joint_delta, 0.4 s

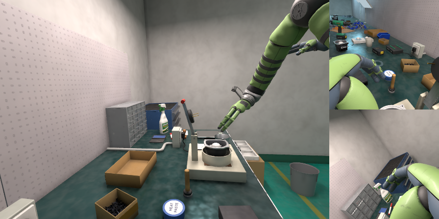R joints -9 -23 24 140 62 -17 6, 459 -52 542, 54 77 -34, 84 -54 10, 118, tips 15 -28 141, 23 110 144, 6 110 144. L joints -28 38 -8 108 117 -86 12, 590 246 231, 44 43 -79, 55 -82 -14, 118, tips 15 28 141, 23 -110 144, 6 -110 144. Torso joints 486. Camera 146 852 434, 83 -54 -16, -55 -83 -6

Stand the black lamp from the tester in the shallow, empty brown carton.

L496534505489574519640499t500500499i500500500m500500500
